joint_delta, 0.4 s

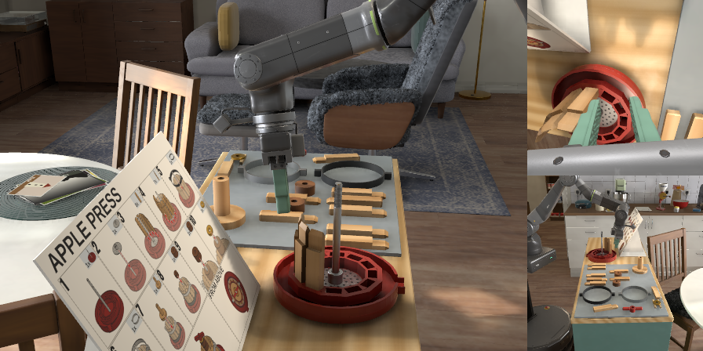R joints -22 51 60 13 78 -16, 605 205 121, -23 14 -96, 53 -81 -25, 33. Torso joints 506. Base. Camera 33 1027 561, 56 -75 -36, -80 -59 -1

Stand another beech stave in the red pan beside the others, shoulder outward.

R616435664690235219500
